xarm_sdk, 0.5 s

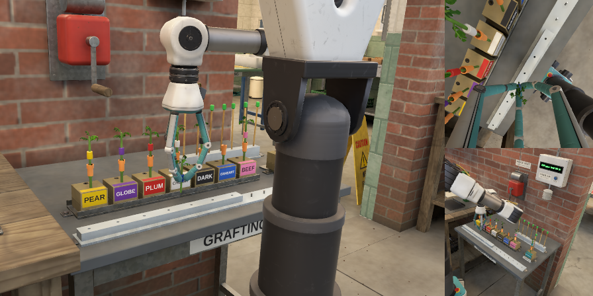R 349 40 93, 0 0 -100, -99 -12 0, 6, tips 0 -10 198, 9 5 199, -7 4 199. Camera -446 414 401, 83 -49 -27, -50 -86 5
arm.set_servo_cartesian([349.0, 39.7, 93.2, -180.0, 0.1, -83.3])
arm.set_gripper_position(31)
arm.move_thumb(0.0, -10.0, 198.3)
arm.move_index(9.4, 5.5, 198.9)
arm.move_middle(-6.7, 3.8, 199.3)

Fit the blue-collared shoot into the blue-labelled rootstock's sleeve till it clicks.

arm.set_servo_cartesian([385.5, -90.8, 146.2, -180.1, 0.0, -83.3])
arm.set_gripper_position(0)
arm.move_thumb(0.0, -4.5, 196.6)
arm.move_index(0.8, 0.4, 195.7)
arm.move_middle(3.0, -1.5, 195.8)
